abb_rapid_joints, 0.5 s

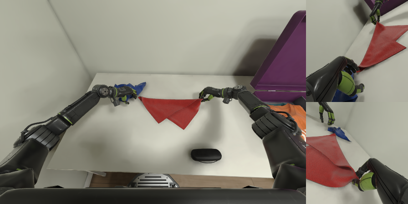R joints 54 37 -59 30 127 -57 -80, 602 -334 57, 7 29 -95, 71 66 25, 0, tips 15 38 125, 21 50 126, 7 50 126, -13 47 122, -28 49 109. L joints 43 35 -52 77 75 -42 -30, 577 144 84, 12 -16 -98, -65 74 -20, 43, tips 15 -18 124, 20 -76 125, 4 -76 125, -12 -76 121, -27 -78 109. Torso joints 474. Base. Head 0 52. Camera 100 0 676, 61 0 -79, 0 -100 0
T_ROB_R: MoveAbsJ [54.0,37.1,-59.0,29.8,127.0,-57.0,-80.0], vmax, fine, tool0;
T_ROB_R: g_MoveTo 0.0;
T_ROB_R: Set_thumb [14.9,38.4,124.7];
T_ROB_R: Set_index [21.3,49.9,125.5];
T_ROB_R: Set_middle [7.3,49.8,125.9];
T_ROB_R: Set_ring [-12.7,46.8,121.5];
T_ROB_R: Set_little [-28.1,48.8,109.5];
T_ROB_L: MoveAbsJ [43.0,35.4,-52.1,76.5,75.4,-42.1,-29.7], vmax, fine, tool0;
T_ROB_L: g_MoveTo 42.8;
T_ROB_L: Set_thumb [15.1,-18.1,124.3];
T_ROB_L: Set_index [20.5,-75.8,125.3];
T_ROB_L: Set_middle [4.2,-75.9,125.3];
T_ROB_L: Set_ring [-12.2,-75.6,121.4];
T_ROB_L: Set_little [-27.3,-77.9,109.4];
Set_torso [474.3];
Set_base [0.0,0.0,0.0];
Set_head [0.1,51.9];

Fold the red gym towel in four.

T_ROB_R: Set_thumb [19.9,78.5,102.2];
T_ROB_R: Set_index [18.3,27.0,113.7];
T_ROB_R: Set_middle [4.7,36.9,118.6];
T_ROB_R: Set_little [-27.9,49.6,109.4];
T_ROB_L: MoveAbsJ [37.5,32.9,-52.3,94.6,37.5,-51.3,16.3], vmax, fine, tool0;
T_ROB_L: g_MoveTo 43.0;
T_ROB_L: Set_thumb [15.1,-17.6,124.4];
T_ROB_L: Set_index [20.7,-76.1,125.2];
T_ROB_L: Set_middle [4.1,-76.7,124.7];
T_ROB_L: Set_little [-27.2,-78.1,109.4];
Set_base [-0.1,0.2,0.0];
Set_head [-0.1,52.0];
